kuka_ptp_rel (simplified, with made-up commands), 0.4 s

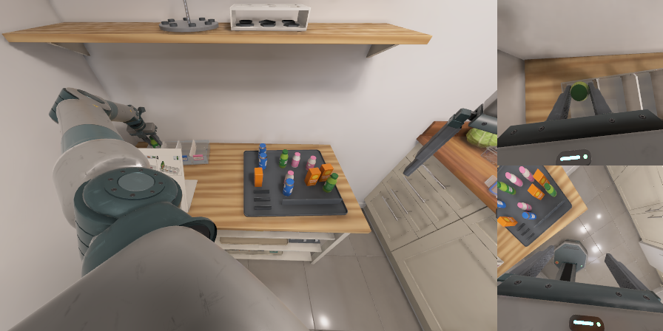R joints 120 28 -97 107 -62 90 -102, 516 -86 456, 0 0 -100, 0 -100 0, 128. L joints 61 92 -113 44 -41 38 -15, 263 1006 77, 22 25 -94, 76 -65 0, 42. Torso joints 811. Base. Head 45 47. Camera 111 61 716, 48 48 -73, 71 -71 0

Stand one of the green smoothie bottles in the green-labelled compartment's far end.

R: PTP_REL {A1 -0.01, A2 -0.06, A3 -0.01, A4 -0.06, A5 0.00, A6 0.01, A7 0.00}
L: PTP_REL {A1 -0.28, A2 -0.27, A3 -0.25, A4 -0.41, A5 0.89, A6 -0.03, A7 -0.53}
L: GRIP(31.9)
